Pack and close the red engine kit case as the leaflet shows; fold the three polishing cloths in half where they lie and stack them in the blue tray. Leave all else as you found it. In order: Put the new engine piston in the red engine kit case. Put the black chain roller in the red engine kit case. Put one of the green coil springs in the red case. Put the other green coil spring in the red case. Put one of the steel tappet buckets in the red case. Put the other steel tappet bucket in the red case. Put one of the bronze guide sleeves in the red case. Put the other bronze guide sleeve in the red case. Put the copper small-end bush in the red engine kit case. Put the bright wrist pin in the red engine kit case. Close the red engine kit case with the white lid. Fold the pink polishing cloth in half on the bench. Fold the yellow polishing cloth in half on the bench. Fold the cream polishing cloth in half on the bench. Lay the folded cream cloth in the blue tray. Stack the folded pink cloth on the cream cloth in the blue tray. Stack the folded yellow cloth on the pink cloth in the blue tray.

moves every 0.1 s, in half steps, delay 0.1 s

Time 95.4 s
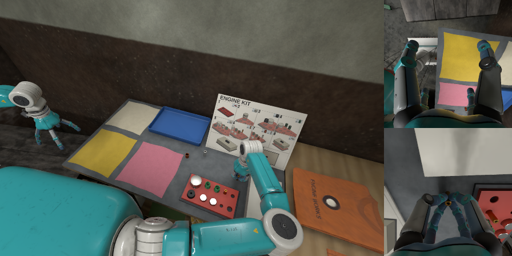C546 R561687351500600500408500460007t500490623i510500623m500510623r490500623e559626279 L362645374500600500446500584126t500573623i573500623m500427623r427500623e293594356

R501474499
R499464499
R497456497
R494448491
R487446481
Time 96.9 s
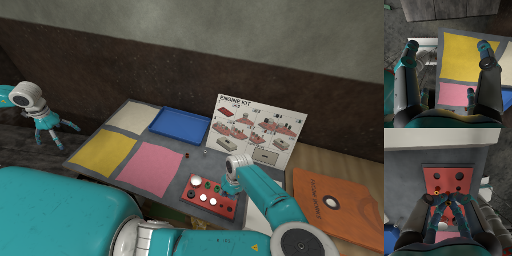C546 R539674321500600500408500460007t500490623i510500623m500510623r490500623e547584258 L362645374500600500446500584126t500573623i573500623m500427623r427500623e293594356

R482526473
R493532487
R499530496
R500520500
R500510500
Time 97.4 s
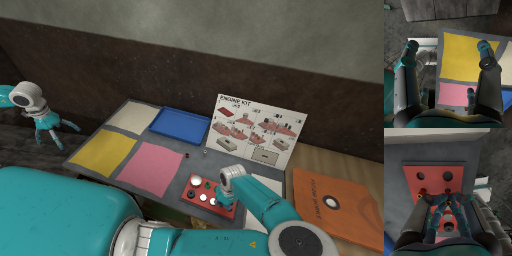C546 R537681318500600500408500460007t500490623i510500623m500510623r490500623e548586259 L362645374500600500446500584126t500573623i573500623m500427623r427500623e293594356

R501504499
R501502499
hold
Ri489499494r510499495
hold
Ri489499494r510499495
Ri489499494r510499495
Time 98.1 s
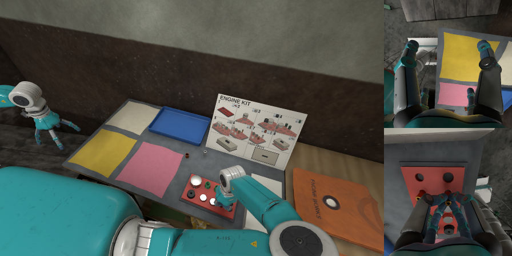C546 R537682318500600500408500460007t500490623i510500623m500510623r490500623e548586259 L362645374500600500446500584126t500573623i573500623m500427623r427500623e293594356

Ri489499494r510499495
Ri489499494r510499495
Ri489499494r510499495
R499498499i489499494r510499495
Ri489499494r510499495
R499500499i489498494r510498495
Ri489498494r510498495
R500502500i489498494r510498495
R500504500i489498494r510498495
R500506500i489498494r510498495
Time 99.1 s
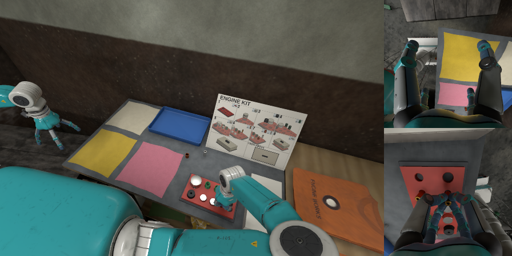C546 R537683318500600500408500460007t500490623i510500623m500510623r490500623e549587260 L362645374500600500446500584126t500573623i573500623m500427623r427500623e293594356

R500504500i489498494r510498495
R500504497i489498494r510498495
R500504497i489498494r510498495
R499504499i489498494m499490495r510498495
R500502500i489498494r510498495
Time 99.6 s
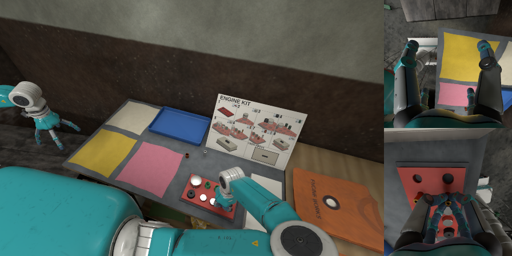C546 R537685318500600500408500460007t500490623i510500623m500510623r490500623e550589260 L362645374500600500446500584126t500573623i573500623m500427623r427500623e293594356

Ri489498494m499490495r510498495
Ri489498494m499490495r510498495
Ri489498494m499490495r510498495
Ri489498494m499490495r510498495
Rt500505497i492499495m499492496r508499496
Rt500502499i497500499m500497499r503500499
Rt500499500i501500500m500501500r499500500
